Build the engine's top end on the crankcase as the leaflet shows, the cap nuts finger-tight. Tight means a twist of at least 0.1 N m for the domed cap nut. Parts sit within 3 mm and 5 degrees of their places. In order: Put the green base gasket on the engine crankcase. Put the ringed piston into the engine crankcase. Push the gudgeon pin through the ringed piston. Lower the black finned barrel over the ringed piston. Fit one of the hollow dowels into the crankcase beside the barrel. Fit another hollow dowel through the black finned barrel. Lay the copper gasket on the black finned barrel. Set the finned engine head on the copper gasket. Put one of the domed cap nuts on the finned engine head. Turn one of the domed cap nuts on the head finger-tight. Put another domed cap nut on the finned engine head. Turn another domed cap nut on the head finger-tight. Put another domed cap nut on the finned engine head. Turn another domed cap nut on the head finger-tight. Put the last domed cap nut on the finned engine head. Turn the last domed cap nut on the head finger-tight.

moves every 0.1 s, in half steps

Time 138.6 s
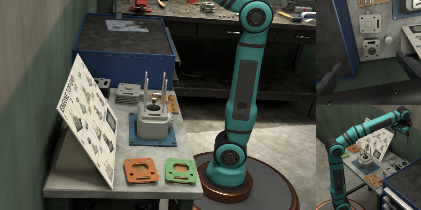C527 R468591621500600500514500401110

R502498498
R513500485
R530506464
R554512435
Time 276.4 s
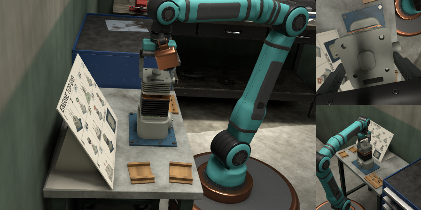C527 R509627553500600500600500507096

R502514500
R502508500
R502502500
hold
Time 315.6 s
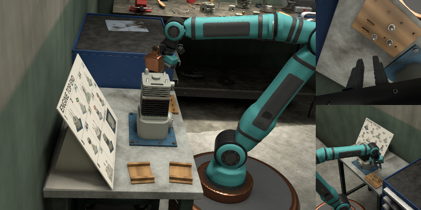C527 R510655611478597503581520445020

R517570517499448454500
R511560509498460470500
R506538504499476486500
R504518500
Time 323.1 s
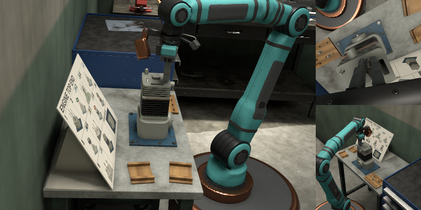C527 R518625548499600500474500404012

R504500500500632500500
R502500500500634500500
R502500500500634500500
R502502500500634500500
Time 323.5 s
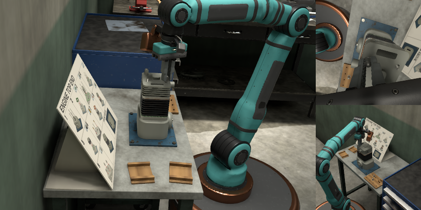C527 R518626548499600500411500455012

R502502500500632500500
R502502498500632500500
R502502498500632500500
R502502498500630500500
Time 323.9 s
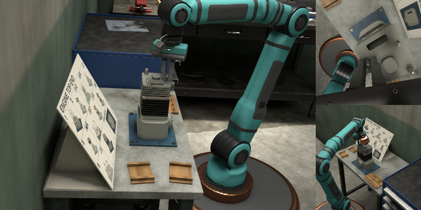C527 R518626548500600501406500535012

R502500500500596500500
R502500500500550500500
hold
hold
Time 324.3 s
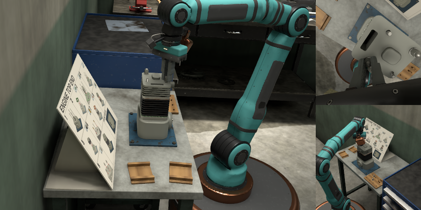C527 R518626548500600501422500563012

hold
R502500500500490500510
R502500498498472500507
R502500498498434500500
R502498500498398500500
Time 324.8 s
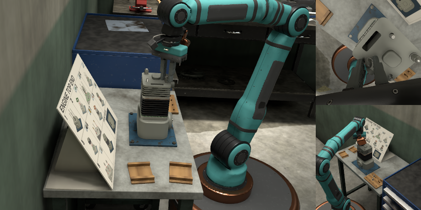C527 R518626548500600500413500549019

R502498502500374500500
R502498502500368500500
R502498500500368502500
R502498500500368502500
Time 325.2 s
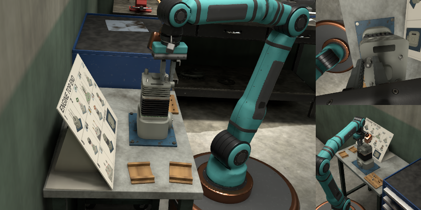C527 R518626548500600500404500471019

R502498500500368502500
R502498500500368500500
R502498500500368500500
R504498502500368500500
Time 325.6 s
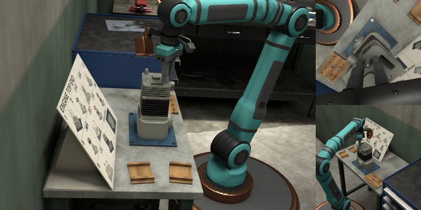C527 R518626548500600500457500410019

R504498502498366500500
R502498502498366500500
R502498500500368500500
R502498500500368500500
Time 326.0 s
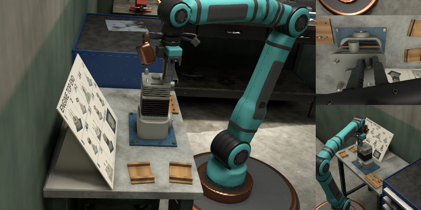C527 R518626548500600500539500408019

R502498500500368500500
R502498502500368500500
R502498502500368500500
R502498500500368498500
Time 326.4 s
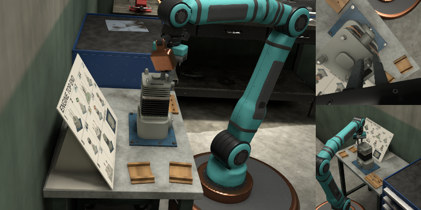C527 R518626548500600500594500467019

R502498500500366498500
R502498500500366498500
R502498502498368500500
R502498500500368500500
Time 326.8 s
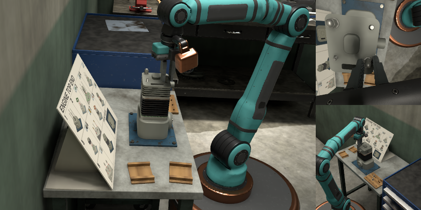C527 R518626548500600500588500548019

R502498500500370500500
R502498500500384500500
R502498502500406500500
R502498502500438500500
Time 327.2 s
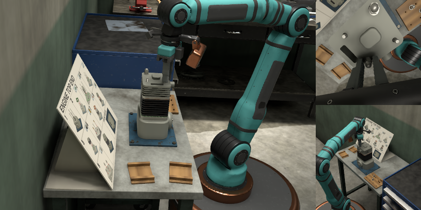C527 R518626548500600500532500595019

R502498500500464500481
R502498500500484500500
hold
hold
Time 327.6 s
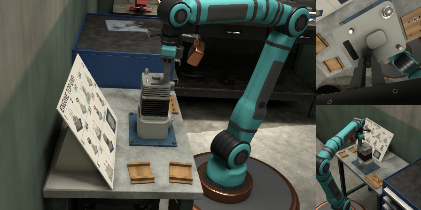C527 R518626548500600500516500599012

R502498500500506500500
R502498500500542500500
R502498500500586500500
R502498500500618500500
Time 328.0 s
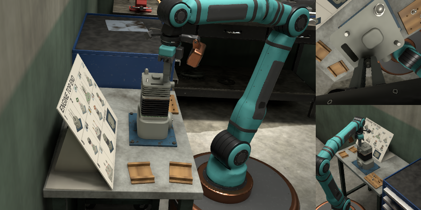C527 R518626548500600500538500592012

R502498500500630500500
R502498500500632500500
R502498500500632500500
R502498500500632500500
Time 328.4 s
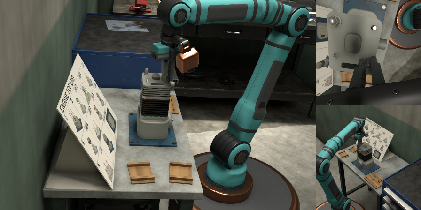C527 R518626548500600500594500535012

R502498500500632500500
R502498500500632500500
R502498500500630500500
R502498500500630500500
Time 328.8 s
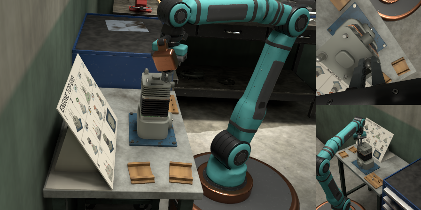C527 R518626548500600500589500454012

R502498500500632500500
R502498500500632500500
R502498500500632500500
R502498500500632500500
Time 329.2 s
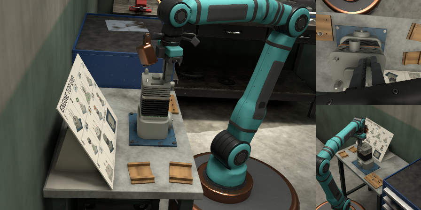C527 R518626548500600500526500404012

R502498500500632500500
R502498500500632500500
R502498500500632500500
R502498500500632500500
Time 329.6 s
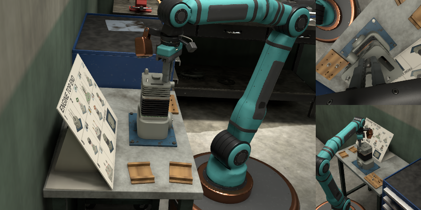C527 R518626548500600500446500416012

R502498500500632500500
R502498500500630500500
R502498500500630500500
R502498500500632500500
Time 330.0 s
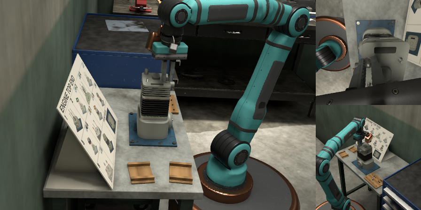C527 R518626548500600500402500482012

R502498500500632500500
R502498500500630500500
R502498500500598500500
R502498500500554500500
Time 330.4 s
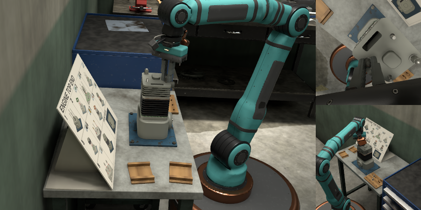C527 R518626548500600500418500557012

hold
hold
hold
R502498500500488500510
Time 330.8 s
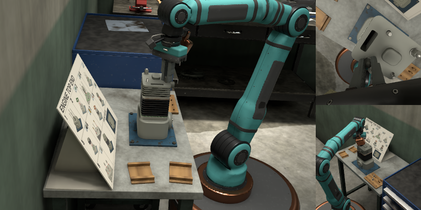C527 R518626548500600500422500563012

R502498500500472500507
R502498500500434500500
R502498500500398500500
R502498500500374500500
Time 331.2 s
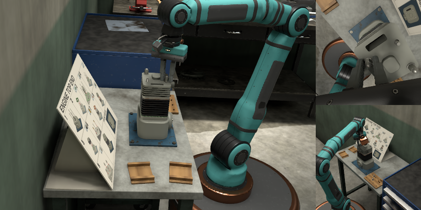C527 R518626548500600500403500523019

R502498500500368500500
R504498502500368500500
R504498502500368500500
R502498502500368500500
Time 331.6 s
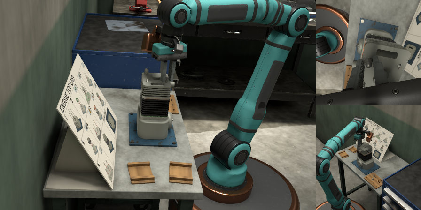C527 R518626548500600500418500443019

R502498500500368500500
R502498500498368500500
R502498500498368500500
R502498500498366500500
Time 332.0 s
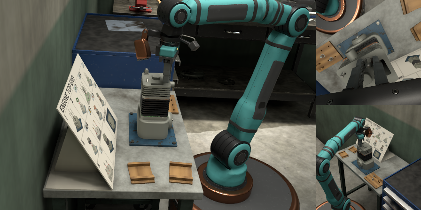C527 R518626548500600500487500401019

R502498500500366500500
R502498500500368500500
R502498502498368500500
R502498502498368500500
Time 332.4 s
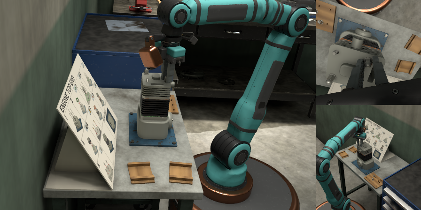C527 R518626548500600500565500424019

R502498502498368500500
R502498500500368500500
R502498500500368500500
R502498500500366500500
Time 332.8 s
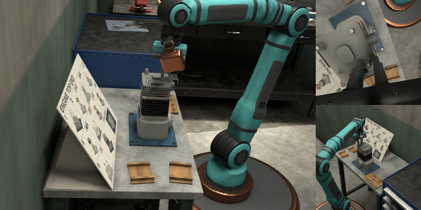C527 R518626548500600500600500497019

R502498502500366500500
R502498502500368500500
R502498500500368500500
R502498500500370498500
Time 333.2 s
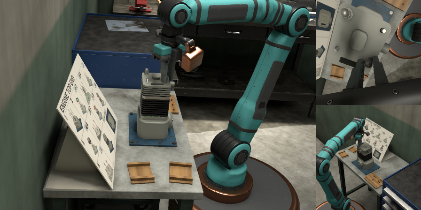C527 R518626548500600500569500573019

R502498500500384498500
R502498500500406500500
R502498500500438500500
R504498500500464500481
